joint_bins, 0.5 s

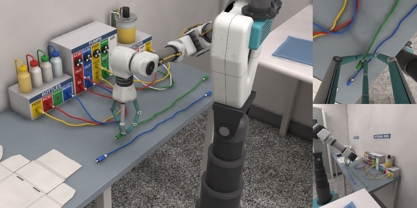R joints 44 28 -78 123 49 -101 -86, 388 -15 821, 0 0 -100, -99 14 0, 9, tips 0 -9 201, 10 6 201, -10 8 200. Torso joints 427. Base. Camera -275 1092 1795, 37 -75 -55, -89 -46 3

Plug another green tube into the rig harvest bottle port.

128 128 129 128 129 128 129 0 128 133 127 125 126 126 133 125 126 128 128 128 128
